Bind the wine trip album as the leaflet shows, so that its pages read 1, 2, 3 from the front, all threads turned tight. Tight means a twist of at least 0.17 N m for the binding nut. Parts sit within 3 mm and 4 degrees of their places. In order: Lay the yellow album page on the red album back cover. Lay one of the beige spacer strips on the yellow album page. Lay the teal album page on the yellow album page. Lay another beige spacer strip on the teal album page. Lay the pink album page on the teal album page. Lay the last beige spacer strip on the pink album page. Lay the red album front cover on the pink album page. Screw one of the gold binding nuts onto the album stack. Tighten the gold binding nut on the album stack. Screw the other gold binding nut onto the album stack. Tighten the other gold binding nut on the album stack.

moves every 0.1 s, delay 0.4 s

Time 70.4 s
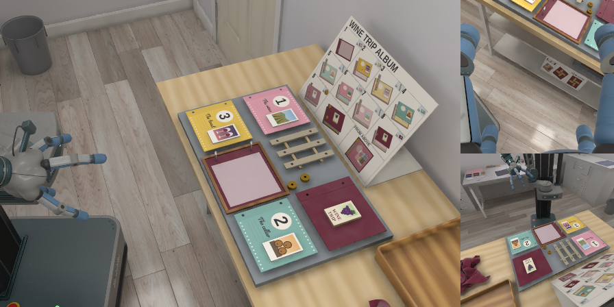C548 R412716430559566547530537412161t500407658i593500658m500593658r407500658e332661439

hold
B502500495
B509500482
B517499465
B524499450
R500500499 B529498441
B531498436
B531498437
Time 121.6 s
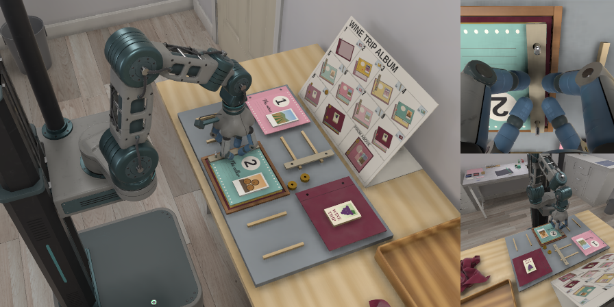C548 R500766496500600501540499591054t500462657i535500657m500535657r465500657e449661464

hold
R500499500
R500495500
R500491500
R500485500
R500481501500499498500
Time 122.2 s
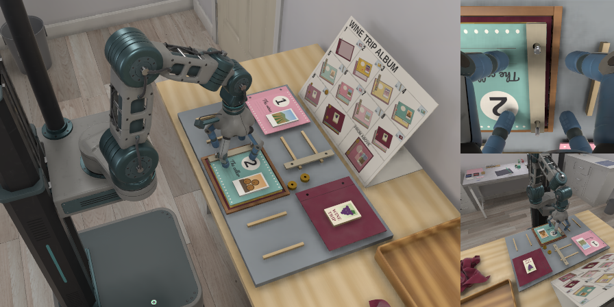C548 R500766496500600500540499591093t500444657i556500657m500556657r444500658e449661464

R501477502504499493500
R504475505509500486500
R511478510512501481500
R517483517514500479500
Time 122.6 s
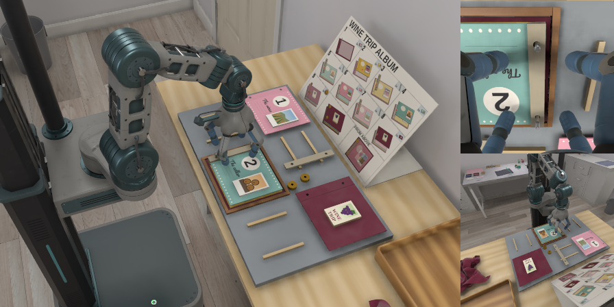C548 R500761496501600501540499592093t500444657i556500657m500556657r444500658e446661462

R521490521514500479500t500501500
R522494522514500480500
R523495523513499483500
R524495523511499486500
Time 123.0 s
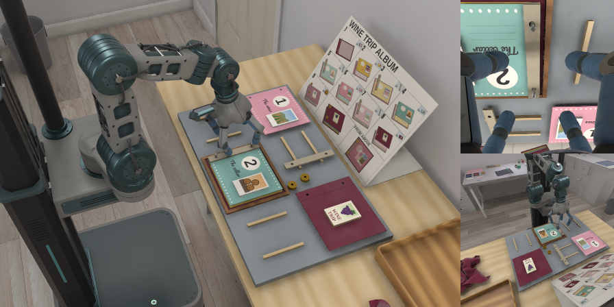C548 R504752500522596514538478590093t500444657i556500657m500556657r444500658e433660454

R525496523508500490500
R525498524505500494500
R525500525502500499500
R526501524499500504500
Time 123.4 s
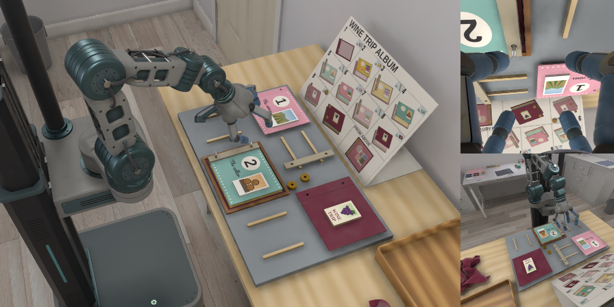C548 R514749510546583532528452583092t500445657i556500657m500556657r444500658e433660453

R526502524495500508500
R525503524492500512500
R523506522489500516500
R520509519487500519500e548514537
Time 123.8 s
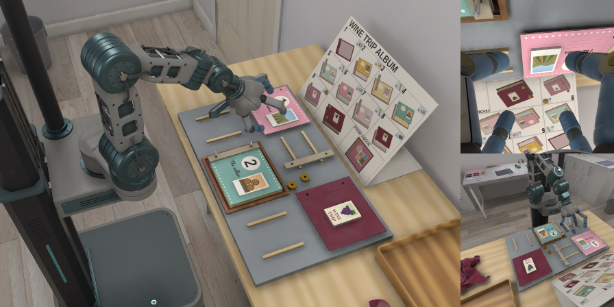C548 R525748520550578536525446581092t500445657i556500657m500556657r444500658e443660461

R515512514485500520500
R509514508485500520500
R505511505486500519500
R503508503488500516500
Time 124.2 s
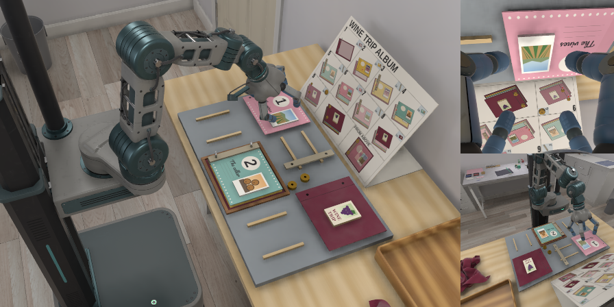C548 R534750530533591525534464587092t500445657i556500657m500556657r444500658e462664476

R501504501492500509500
R500502500497500503500
hold
hold
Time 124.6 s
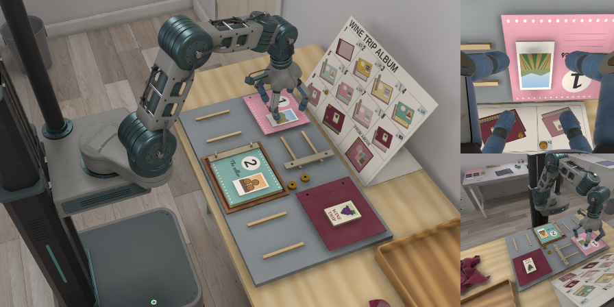C548 R537755532505600505540494591092t500445657i556500657m500556657r444500658e478671491

R500508501
R500516500
R500520500
R500520500
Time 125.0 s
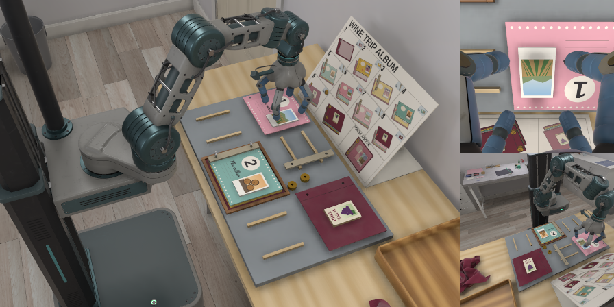C548 R537756532500600500540500592092t500445657i556500657m500556657r444500658e480672492

R500517500
R500513499
R500507499
hold
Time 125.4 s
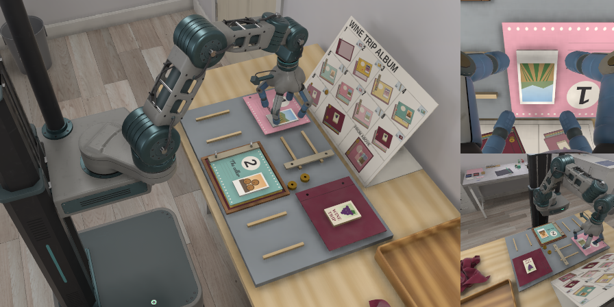C548 R537763532500600500540500592092t500445657i556500657m500556657r444500658e482673494

hold
Rt500506500i494500500m500494500r506500500
R500500500t500512500i488500500m500488500r512500500
Rt500512500i488500500m500488500r512500500
